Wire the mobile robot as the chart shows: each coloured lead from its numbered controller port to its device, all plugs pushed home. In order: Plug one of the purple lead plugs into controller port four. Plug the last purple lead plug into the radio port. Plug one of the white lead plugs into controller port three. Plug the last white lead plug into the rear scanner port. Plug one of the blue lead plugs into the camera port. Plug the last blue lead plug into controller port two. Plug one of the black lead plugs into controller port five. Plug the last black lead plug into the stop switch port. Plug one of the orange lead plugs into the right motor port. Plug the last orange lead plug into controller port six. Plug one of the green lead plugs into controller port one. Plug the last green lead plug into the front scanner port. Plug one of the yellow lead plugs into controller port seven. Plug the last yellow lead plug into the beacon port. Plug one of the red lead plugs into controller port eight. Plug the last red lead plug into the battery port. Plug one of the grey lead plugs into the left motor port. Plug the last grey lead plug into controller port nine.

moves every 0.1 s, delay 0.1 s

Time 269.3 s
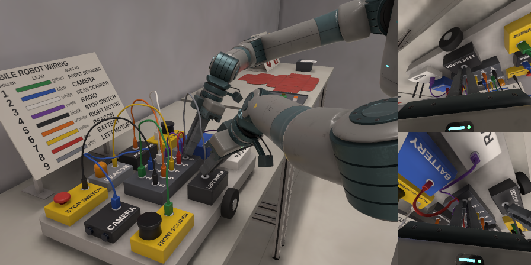C523 R495611463460591487532500405013e555551550 L508609433459578548424500435013e552540319

hold
hold
R501506499 L501505500
R501509499 L501508500
R501511499 L501511500
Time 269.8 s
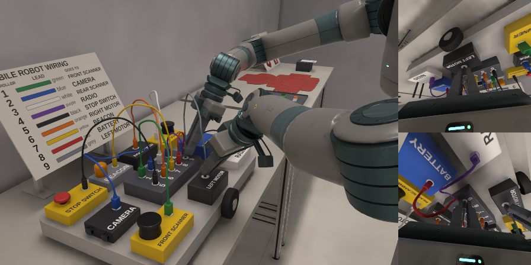C523 R495611463459590487531501405013e555551550 L508609433459578548424500435013e552540319

R501512499 L501512500e498502504
R501512499 Le498502504
hold
hold
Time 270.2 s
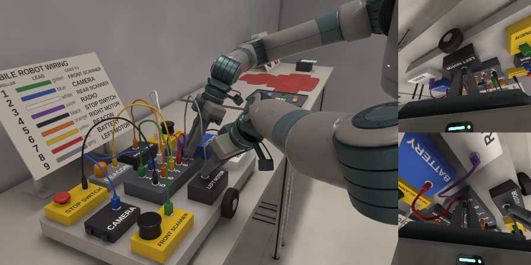C523 R495613463459590487531501405013e555552550 L508611433458577548424500435013e553541319

R501503500500500499500 L501503500499500499500
R501500500500500500512 L501499500500500500512
R501499500 L501498500
hold
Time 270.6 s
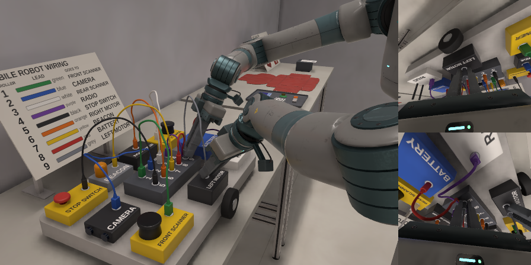C523 R495613463459590487531501405025e555553550 L508611433458577548424500435025e553542319

hold
R503497500 L503497500
R503495501 L503496499
R503492501 L504493497
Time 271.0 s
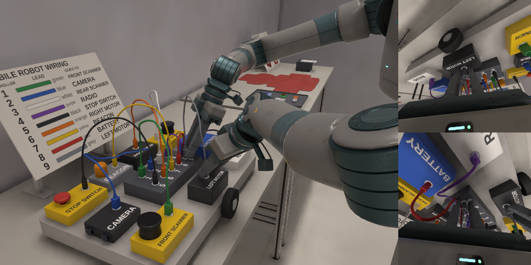C523 R495613463459590487531501405025e555552550 L508610433458577548424500435025e553541318

R506484502 L507487493
R510476503 L510479490
R512465503501500498500e494479504 L512469487498500499500
R513457504502500496500e491472503 L513460486497500497500
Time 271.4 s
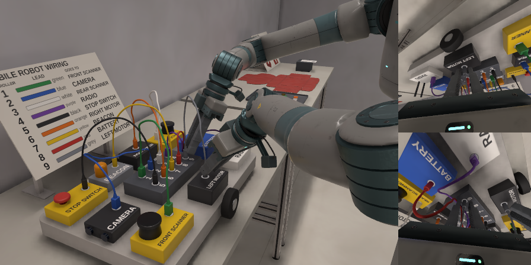C523 R497607464459590487531500405025e555549552 L510605430458577548424500435025e554537315

R511449503503500492500 L512452488494500495500
R510443503503500489500 L510446490492500492500e489445503
R508438502504500486500 L508440492489500491500e485437511
R507435502505500485506 L507436493488500490506
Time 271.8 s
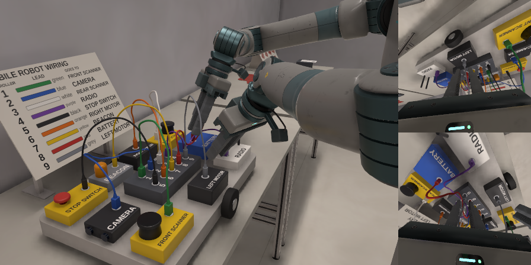C523 R500590465467594490531501405025e550536550 L514590426463582543425500434025e552521314

R507434502505500485500 L508435494487500489500
R507433501505500485535e482451478 L507434495488500489539
R507433501504500487500e486442482 L507433495489501491500
R505434501503500490540e491435486 L506433497492501493540e496465513
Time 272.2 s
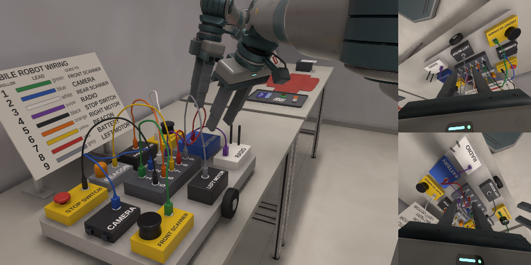C523 R502571465481598494531501405060e545525546 L516571424472590532425500434061e549505319

R504438501502500494540e498434491 L504438498495500496540e501458512
R503446501501500497532e501445494 L503446500497500497533
R502458500e502461495 L502459500
R502472501 L502472500
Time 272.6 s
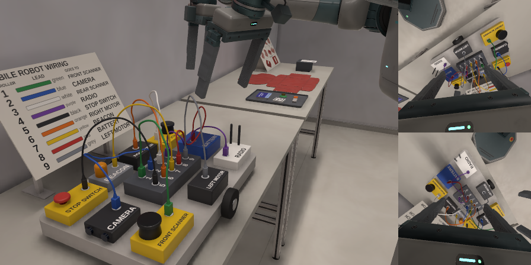C523 R503548465491600497531500405127e544500542 L517548423478594526425500434128e549488323

R501485500 L501485500
R500493500
hold
hold
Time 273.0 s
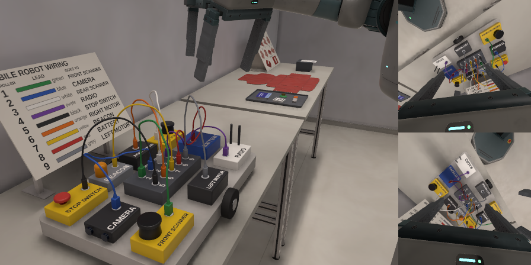C523 R503543466491600497531500405127e544498542 L517543423479594525424500434128e550486323

hold
hold
hold
hold
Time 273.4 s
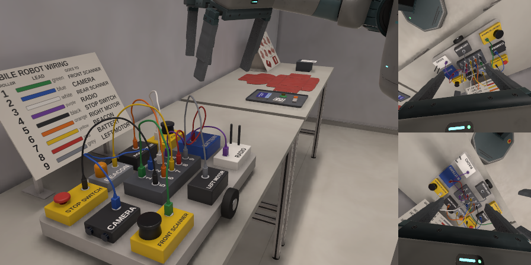C523 R503543465491600497531500405127e544497542 L517543423478594525424500435128e550486323

hold
hold
hold
hold
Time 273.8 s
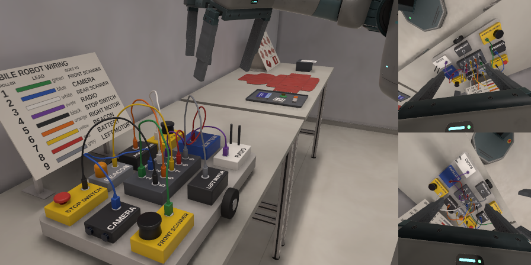C523 R503543465491600497531500405127e544497542 L517543423478594525424500435128e550486323

hold
hold
hold
hold
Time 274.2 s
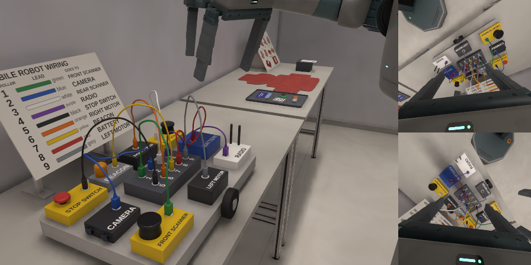C523 R503543465491600497531500405127e544497542 L517543423478594525424500434128e550486323

done
